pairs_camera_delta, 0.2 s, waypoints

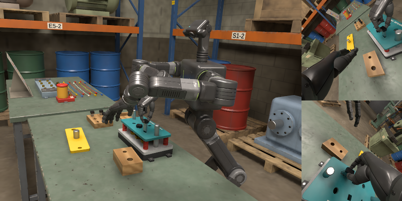R -26 96 1221, -5 96 27, -86 10 -50, 5, tips 15 33 124, 16 59 125, 7 45 63, -10 42 56, -22 42 51. L -106 106 978, -5 96 27, 64 24 -73, 23, tips 69 -88 86, 31 -122 114, 6 -130 121, -20 -123 115, -44 -104 100. Base. Camera 589, 5 -96 -27

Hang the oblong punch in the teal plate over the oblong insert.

R: position x=+0 y=+1 z=+0 rotation rx=+0.0 ry=+0.2 rz=+0.0 grip=-5 thumb thumb_x=+1 thumb_y=+14 thumb_z=-5 index index_x=+2 index_y=-14 index_z=-5 middle middle_x=+0 middle_y=+0 middle_z=+0 ring ring_x=+0 ring_y=+0 ring_z=+0 little little_x=+0 little_y=+0 little_z=+0 | L: position x=+0 y=+0 z=+0 grip=-1 thumb thumb_x=+0 thumb_y=+0 thumb_z=+0 index index_x=+0 index_y=+0 index_z=+1 little little_x=+0 little_y=+0 little_z=+0 | base forward=+0 left=+0 turn_left=+0.0
